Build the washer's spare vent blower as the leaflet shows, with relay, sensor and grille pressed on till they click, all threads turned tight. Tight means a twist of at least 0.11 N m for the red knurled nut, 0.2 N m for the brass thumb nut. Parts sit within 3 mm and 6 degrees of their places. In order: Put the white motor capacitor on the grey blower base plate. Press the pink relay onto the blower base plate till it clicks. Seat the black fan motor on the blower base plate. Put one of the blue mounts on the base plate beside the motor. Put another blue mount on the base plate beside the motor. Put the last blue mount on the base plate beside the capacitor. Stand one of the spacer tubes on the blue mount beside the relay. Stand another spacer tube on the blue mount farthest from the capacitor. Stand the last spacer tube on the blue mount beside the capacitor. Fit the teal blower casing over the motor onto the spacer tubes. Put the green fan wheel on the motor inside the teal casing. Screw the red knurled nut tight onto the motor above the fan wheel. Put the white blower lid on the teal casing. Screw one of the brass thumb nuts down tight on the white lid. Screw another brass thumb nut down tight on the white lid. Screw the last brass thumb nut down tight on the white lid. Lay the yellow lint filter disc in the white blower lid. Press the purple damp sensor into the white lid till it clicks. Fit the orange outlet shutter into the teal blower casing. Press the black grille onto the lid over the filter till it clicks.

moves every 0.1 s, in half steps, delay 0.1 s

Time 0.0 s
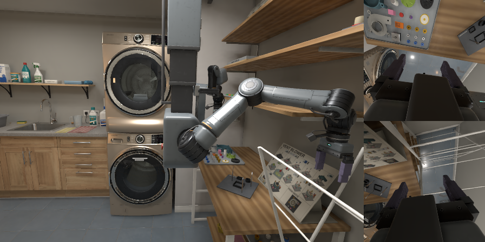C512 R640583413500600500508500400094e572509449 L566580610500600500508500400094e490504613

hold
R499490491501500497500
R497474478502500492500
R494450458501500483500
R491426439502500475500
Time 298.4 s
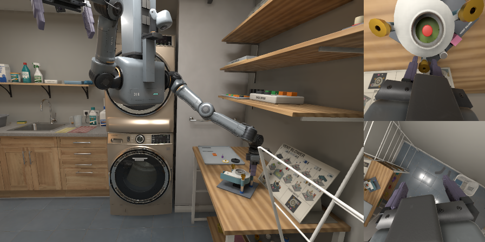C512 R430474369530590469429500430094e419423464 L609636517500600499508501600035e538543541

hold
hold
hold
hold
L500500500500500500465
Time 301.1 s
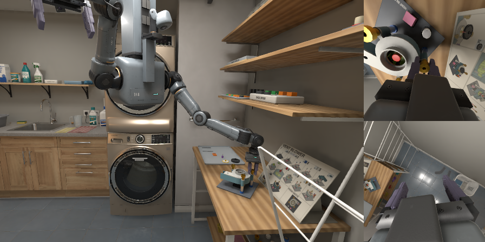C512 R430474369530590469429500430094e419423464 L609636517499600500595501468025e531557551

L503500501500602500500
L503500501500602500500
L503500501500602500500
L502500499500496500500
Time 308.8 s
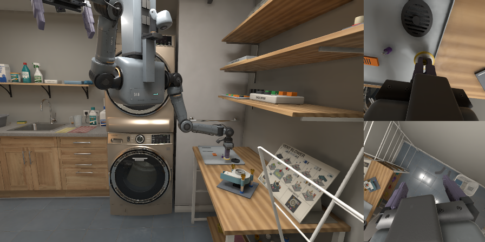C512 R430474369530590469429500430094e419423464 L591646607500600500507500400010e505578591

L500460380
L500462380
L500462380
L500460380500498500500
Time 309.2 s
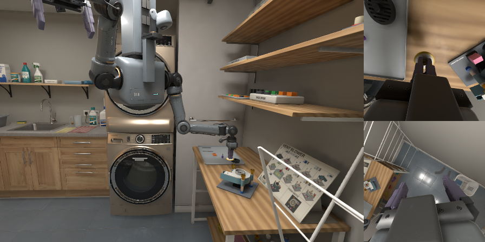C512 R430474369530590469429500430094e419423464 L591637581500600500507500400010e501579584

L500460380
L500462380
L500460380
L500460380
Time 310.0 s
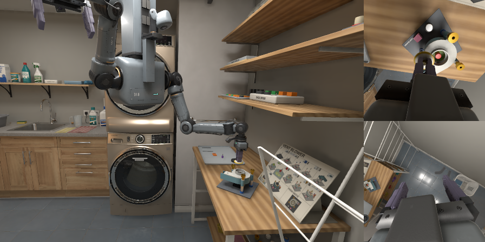C512 R430474369530590469429500430094e419423464 L591621529500600500508500400010e510576570

L498538446
L500538478
L501524497
hold
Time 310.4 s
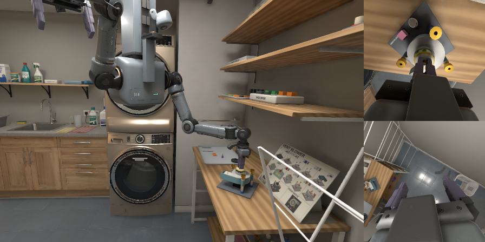C512 R430474369530590469429500430094e419423464 L591628519500600500508500400010e513573565

hold
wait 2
L500502500
hold
L500500500
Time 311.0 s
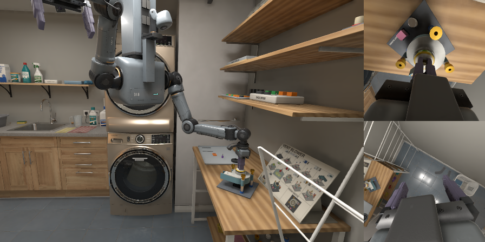C512 R430474369530590469429500430094e419423464 L591629519500600500508500400010e513573565

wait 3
L500504500
L500510500
L500512500
L500510500
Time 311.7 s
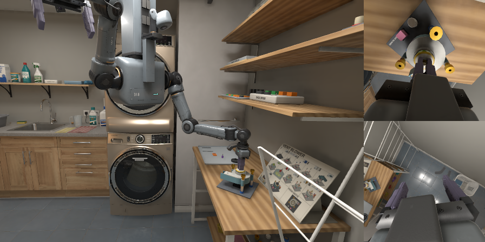C512 R430474369530590469429500430094e419423464 L591630519500600500508500400010e513573565

L500510500500498500500
L500510500
L500510500
L500510500
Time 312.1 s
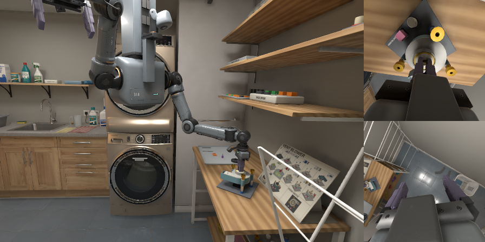C512 R430474369530590469429500430094e419423464 L591632519500600500509500400010e513573565

L500512500
L500510500
hold
hold
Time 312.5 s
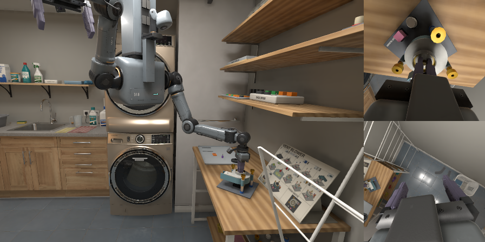C512 R430474369530590469429500430094e419423464 L591634519500600500509500400010e513573564

L500504500500500500514
hold
hold
hold
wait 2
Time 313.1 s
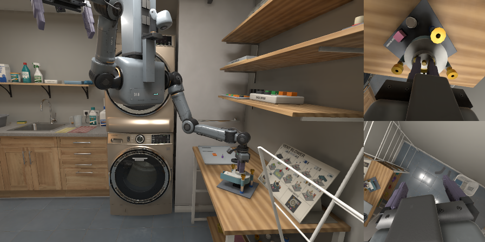C512 R430474369530590469429500430094e419423464 L591635519500600500509500400024e513573564

L500494500
L499476503
L498458508
L499446539506500498500
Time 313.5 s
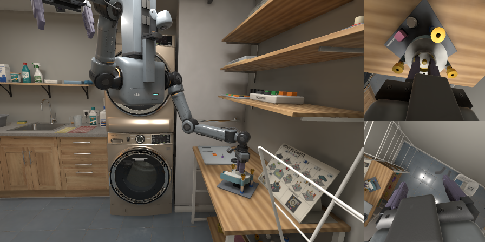C512 R430474369530590469429500430094e419423464 L591632519500600500509500400024e513573565

L498450578513500494500
L499478611521500491500
L497510631528500489500
L497524638533500485500
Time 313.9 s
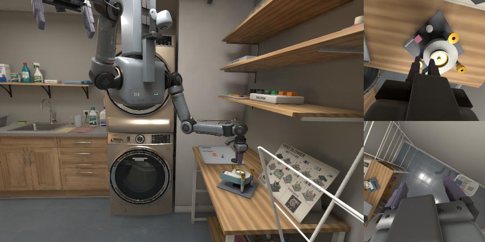C512 R430474369530590469429500430094e419423464 L591623534504600509509508401024e511576575

L497524641533502485500
L497522634534512490500
L498518621533526495500
L498516602533544507500
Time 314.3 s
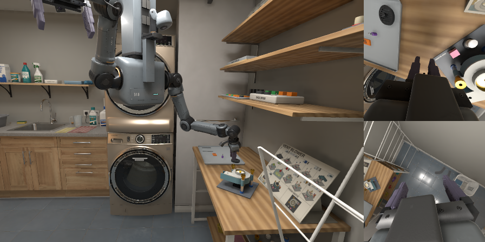C512 R430474369530590469429500430094e419423464 L590628564515593533507532406024e509575600

L498514588534558519500
L499512579534564526500
L498510578535564527500
L498510578536562529500
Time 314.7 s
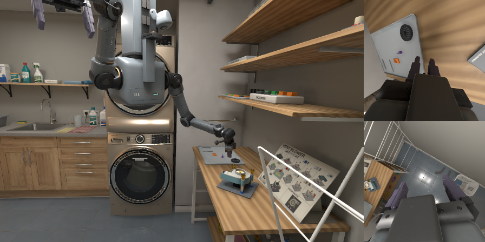C512 R430474369530590469429500430094e419423464 L590632587523584549461554426024e509569618

L498512578537560531500
L498512578537558535500
L498510578539556537500e527464535
L499510575540554539500e532462531
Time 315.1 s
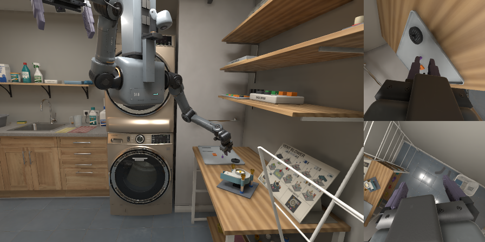C512 R430474369530590469429500430094e419423464 L589634602528576559426556464024e512564626

L500508577541552540500
L496512577540550543500
L497510579540548543500
L498512580537542542500
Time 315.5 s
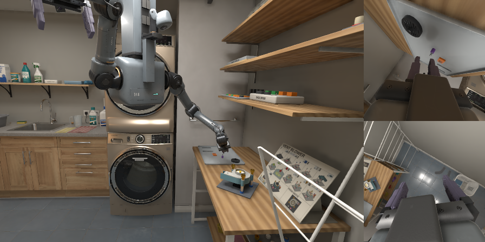C512 R430474369530590469429500430094e419423464 L589636619533565569407533513024e519554633

L497514579531536540500
L498522559519522526500
L499526534507510510500
L499518513501502502500
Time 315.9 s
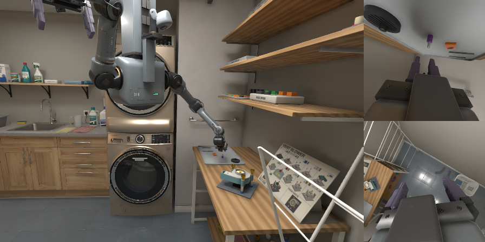C512 R430474369530590469429500430094e419423464 L589640635535557574409501542024e526546636

hold
hold
hold
L500502500500500500503
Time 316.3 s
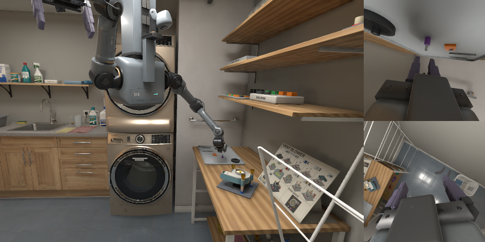C512 R430474369530590469429500430094e419423464 L589642637535557574410500543024e527546636

hold
hold
hold
hold
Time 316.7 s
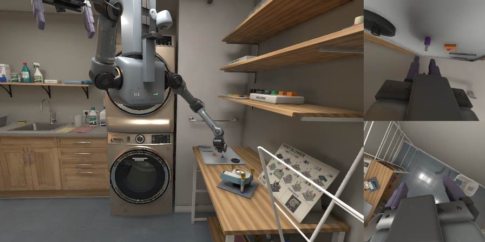C512 R430474369530590469429500430094e419423464 L589642637535557574410500543027e527546635

hold
L500514500498500501500
L499530498
L497546499
L499554498
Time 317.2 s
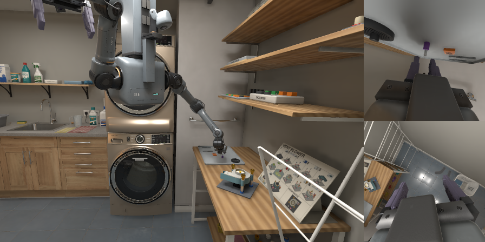C512 R430474369530590469429500430094e419423464 L589647637535558574410500543027e528547634

L500548500
L502530499500500500500
L500514500
hold
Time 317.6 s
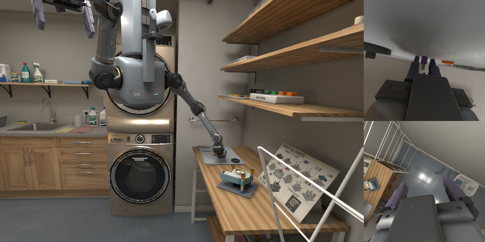C512 R430474369530590469429500430094e419423464 L589655637535557574410500543027e529551628

hold
L500500500
L500500500500500500473
hold
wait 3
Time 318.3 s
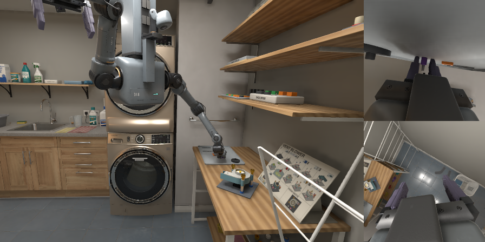C512 R430474369530590469429500430094e419423464 L588655637535557574410500543025e529551628

hold
L500500500499498498500
L500494500492490488500
L500488500485480477500
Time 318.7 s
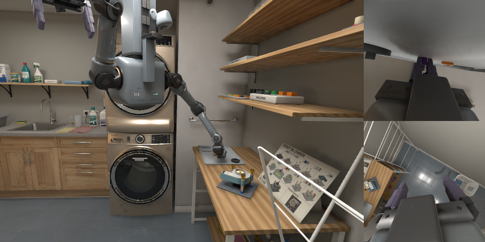C512 R430474369530590469429500430094e419423464 L588655637535558574409502541014e529552628

L500488500474468460500
L499494498466458448500
L497496499462452446500
L499498498461450444500
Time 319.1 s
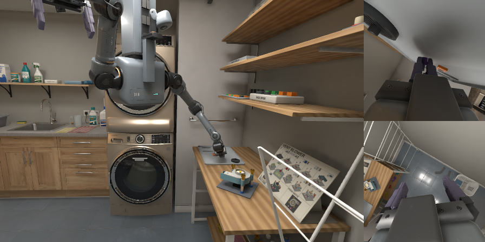C512 R430474369530590469429500430094e419423464 L588653636535562570408537512014e525551633

L499498498462448446500
L498498497463448448500
L498498497463446448500
L498500497462446449500
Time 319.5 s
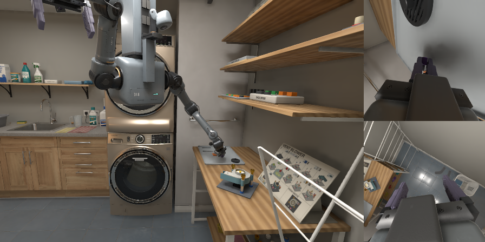C512 R430474369530590469429500430094e419423464 L588653636534568565435567464014e516553637

L498500497463444450500
L496500498464444452500
L498500497464442452500
L498502497464440452500
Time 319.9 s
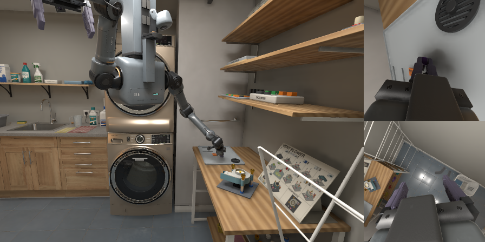C512 R430474369530590469429500430094e419423464 L587653635534573559486566426014e506557638

L498502497463440455500
L498502497464440456500
L499502498464440456500e460532469
L501502497464440459500
